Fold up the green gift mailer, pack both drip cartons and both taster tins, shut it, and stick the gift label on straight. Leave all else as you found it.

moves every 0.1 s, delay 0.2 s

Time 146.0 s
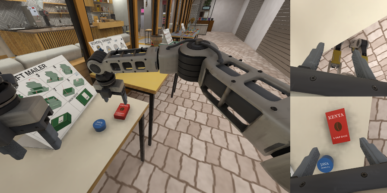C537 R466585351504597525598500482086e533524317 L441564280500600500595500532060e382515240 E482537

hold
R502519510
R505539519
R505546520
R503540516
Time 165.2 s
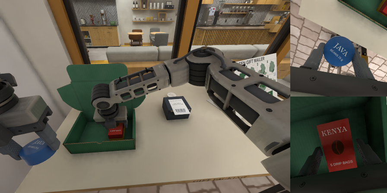C537 R470599326498597526600500509072e540527319 L442563279500600500595500532057e382516239 E482537

R537476492499500501500e538483500 L502509523504503501500
R547486492e550489499 L504517542507507502500
R554493492499500501500e556495495 L506521552508508502500
R555494493499500501500 L506521554509508501500
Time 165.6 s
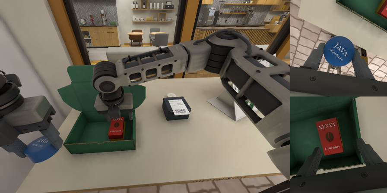C537 R479583323497597526600501509075e551519320 L442565284500600502595500530057e383516242 E482537

R554494495499500501500 L505520554510508501500
R551494499500500501504 L505520555510508502500
R547497505 L506521555510508502500e517508524
R543498512 L505519551509507502500
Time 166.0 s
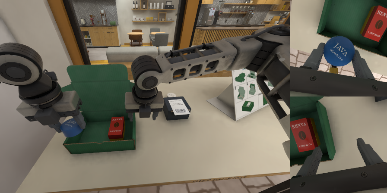C537 R502580320494597525600504509075e576517316 L444574306498599514598499519057e388520253 E482537

R539499519499500500500 L503512532506505501500
R535501525e531507479 L501504511503502500500
R530502532500500499500
R525503539501500499503
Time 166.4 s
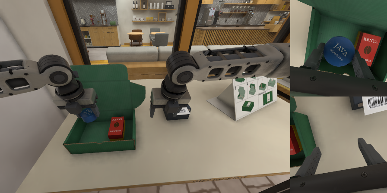C537 R521579324493597525599505510079e596521307 L446582325498597525600500509057e395524262 E482537

R522505546500500499500 L500500501
R520506550500501498500
R517506553
R516506554501500499500e488500510
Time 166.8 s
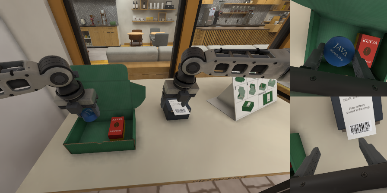C537 R532580341494597524599504510082e603524302 L445582325498597526600500508057e394524262 E482537

R516506554501500499500e486499511
R516506554502501499503
R515506554501501499500
R515505551501500499500
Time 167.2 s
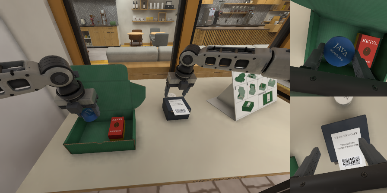C537 R540583364496597524600502509082e598525306 L446582326498597526600500509057e395524262 E482537

R509503532501500499500
hold
hold
hold
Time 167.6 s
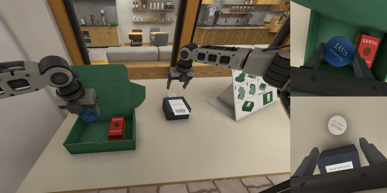C537 R546585383497597525600500509085e590527311 L446582325498597526600500508057e395524262 E482537

hold
hold
R499520510 L500516507
R498539520 L499533514
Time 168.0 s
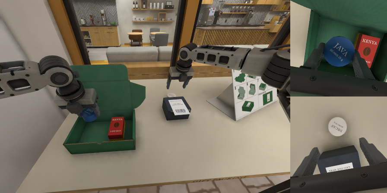C537 R545585383498597525600500509085e590527312 L446582326498597526600500508057e395524262 E482537

R498547521e478519512 L499540517
R498541517e480516509 L499536514
R499536512 L499532508
R499531509 L500530505
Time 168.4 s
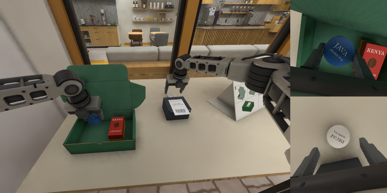C537 R545600390498597525600500508085e584532315 L445595331498597525600500509057e397530265 E482537

R499518505 L500527503
L500524501e503510502
L500515500e502505501
R500500500 Le500500500
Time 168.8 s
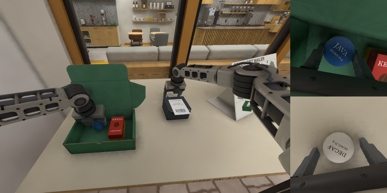C537 R544610393498597525600500509085e577538317 L445607333498597526600500509057e399537267 E482537

hold
R501500500500500500467 L500500499500500500516
hold
R500500500 L500500500
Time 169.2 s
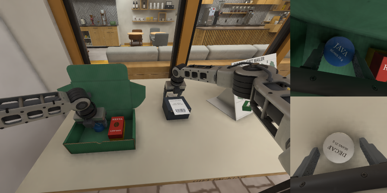C537 R544610393498597526600500509085e577538317 L445609333498597526600500508057e399538267 E482537

hold
hold
R500500500500500500494
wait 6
R500476500 L500476497
R500453500 L500453494
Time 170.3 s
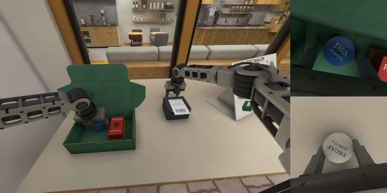C537 R545610394498597526600500509056e577538317 L445609333498597526600500508073e399538267 E482537

R499441497 L497445492
R499446492500500499500e509473496 L490453491500500500495
R497451484500501498500e512472493 L479464488
R496454475500501498500 L468474485500500500493
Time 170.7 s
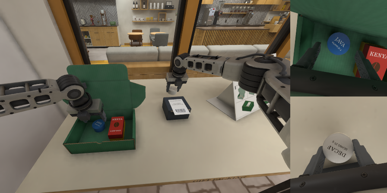C537 R544594393498597526600500509056e580532316 L444594331498596526600500509073e397531265 E482537

R495459467499502497500 L458484483
R494460462499502497500 L451490481501500500494e474498462
R493462459499502496500 L448494480e475498458
R493462458499502496500 L448494480501500500495
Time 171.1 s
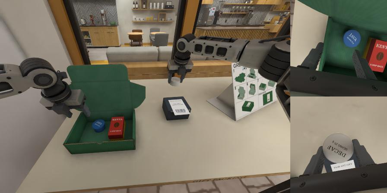C537 R543575383501596526600497507056e587522312 L432582325498596527600500508062e388526254 E482537

R492465458499502496500 L448494480501500500500
R490467459499502497500 L451494481
R486472461499502498500 L469497488
R482478464499502498500 L489499496
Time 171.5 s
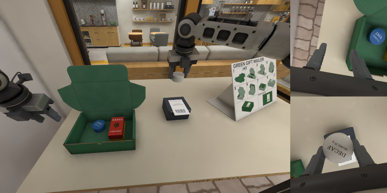C537 R540559365507596526600491504056e593515307 L409580316498596529600500508051e378527236 E482537

R477485467499501498500e490485500
R472491469
R466498471
R463505474
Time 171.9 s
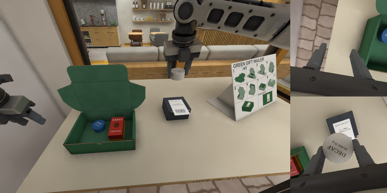C537 R533549350511596525599488502056e591509306 L401579313498596529600500508051e376528230 E482537

R458512476500499502500
R455517477e469495511
R453521479500499502500e464495511
R451522480500498503500
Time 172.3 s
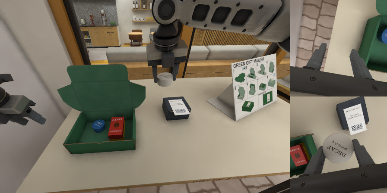C537 R517550338510596525599489502056e582505310 L402578313498596529600500508051e377528230 E482537

R451522480500498503500
R451522480500498503500
R451522480500499503500
R451522480500499503500e455506503
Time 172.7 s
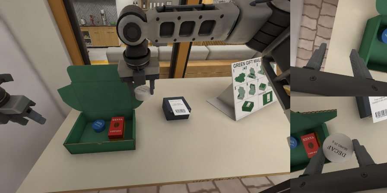C537 R497559329507596526600492504056e565505314 L402578313498596529600500508051e377528230 E482537

R451522480500498503500e454505499
R451522480500498503500
R451522480500499503500
R451522480500499503500
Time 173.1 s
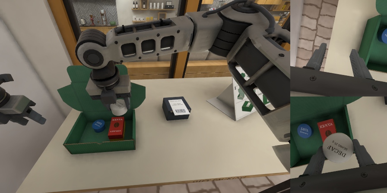C537 R475569320503597526600495506056e545508316 L402578313498596529600500508051e377528230 E482537

R451522480500498503500
R455520481e458513485
R472512489
R490504497
